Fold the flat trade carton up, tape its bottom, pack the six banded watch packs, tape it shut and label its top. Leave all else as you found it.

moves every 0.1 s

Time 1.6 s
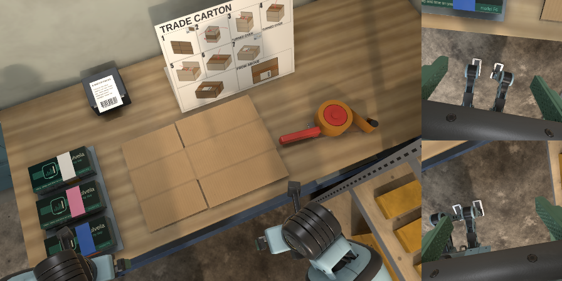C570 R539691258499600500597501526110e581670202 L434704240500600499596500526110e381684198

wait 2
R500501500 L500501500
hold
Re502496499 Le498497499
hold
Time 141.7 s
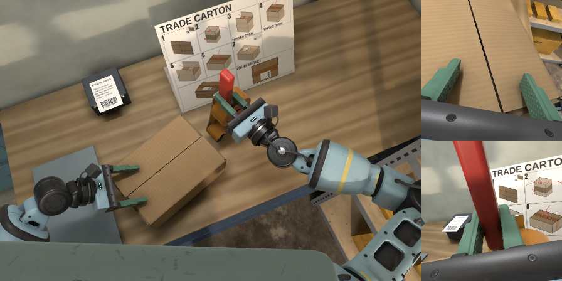C570 R504680346434501575575504566022e608666270 L452713294580555524531498405080e363687218

hold
R490500490 L499515500
R481501480501500501500 L499525500
R481501480500500501500 L499522499
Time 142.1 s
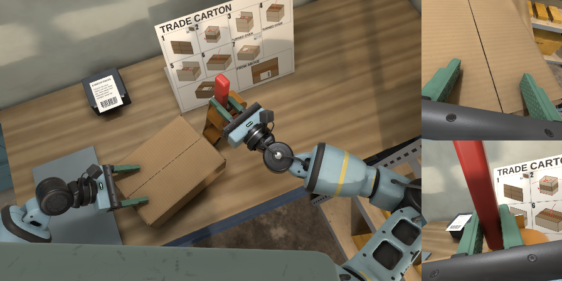C570 R500680342434500575575503566022e607668271 L452714295581553526531499405080e364688217

R486501488499500501500 L498522497
R489496493
R492488495
R493478496
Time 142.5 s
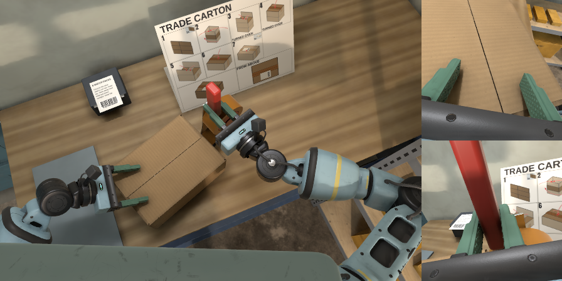C570 R497678339435500576576500565022e605668273 L452714295581552526531499405080e364689217

R493472497498499503500
R494469498
R494471497499499501500
R488477492502499498500
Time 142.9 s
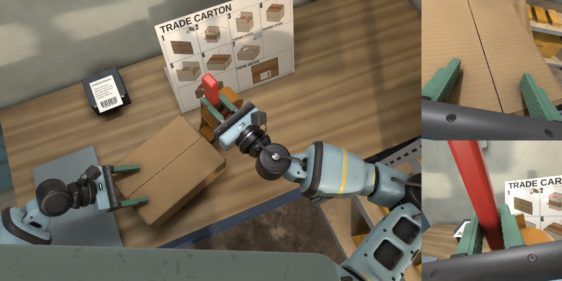C570 R496667338435500576576498565022e605664274 L452714295582552526531499405080e364689217

R481483486505500494500e490498513
R476491482508500491500e484502517
R471496478509499490500e479508520
R466502473511500488500e471514524
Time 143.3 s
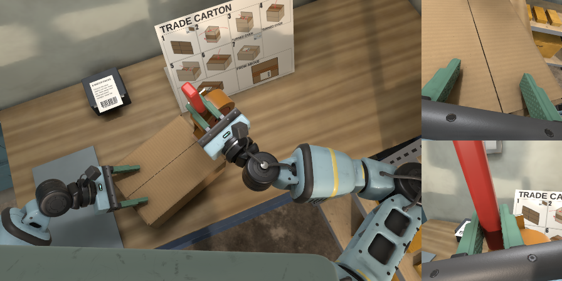C570 R486662329435500576574481564022e599665281 L452714294582552526531499405080e364690217

R461506469513500486500e461518528
R455509465513499485500e449521529
R451513461512499485500e438525528
R448515458512500486500e427526525
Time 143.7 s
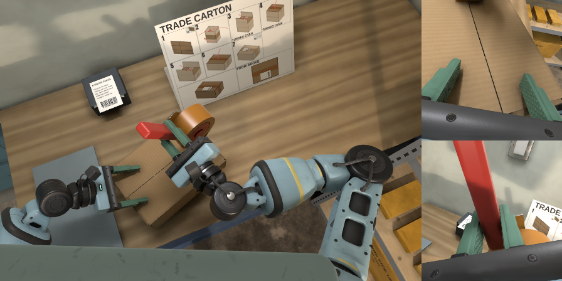C570 R468665314435500576566451557022e578674293 L452714294581552526531499405080e364690217

R447517457512500486500e421525519
R449517459509499488500e424522510
R455515464507499491500e432517502 L498519499496500504512
R465514472506499493500e448511497 L496504502495500501500
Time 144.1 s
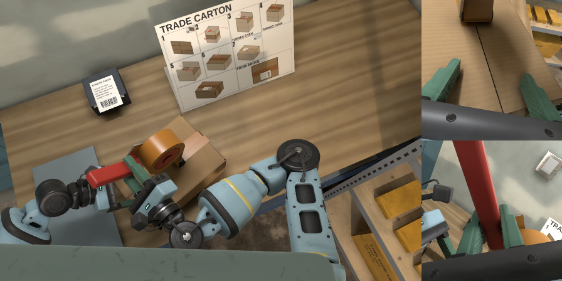C570 R447672295435500576554429546022e546683298 L452714294582552526531499405087e363690217

R474511480504500495500e462508495 L491489506494499498500
R482507486501500498500e474506495 L482486517494499495500
R486503489 L471492527496499493500
R488502490 L467501530497499492500
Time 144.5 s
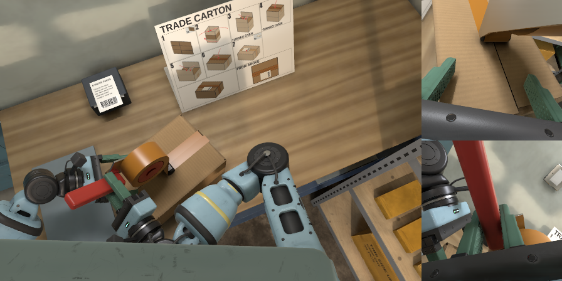C570 R438674288435500576549423542022e532685297 L444711301585547524531491406092e364689219

R488501490 L468505529497499492500
R488502490 L478513520498499495500
R488502490 L490520510499499498500
R488502490e485502495 L497521503
